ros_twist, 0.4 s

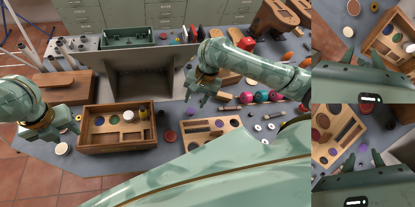R 329 -287 81, -13 15 -98, 75 66 0, 49. L 373 158 123, -2 1 -100, 2 -100 -1, 51. Base. Head -25 60. Camera 122 -29 571, 46 -21 -86, -42 -91 0

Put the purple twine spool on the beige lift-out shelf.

right_twist: {linear: {x: -0.004, y: -0.001, z: -0.054}, angular: {x: 0.01, y: 0.01, z: 0.03}}
right_gripper: {position: 0.049}
left_twist: {linear: {x: 0.000, y: 0.000, z: 0.000}, angular: {x: 0.00, y: 0.00, z: 0.00}}
left_gripper: {position: 0.051}
cmd_vel: {linear: {x: 0.000, y: 0.000}, angular: {z: 0.000}}
head: {pan: 0.00, tilt: 0.00}
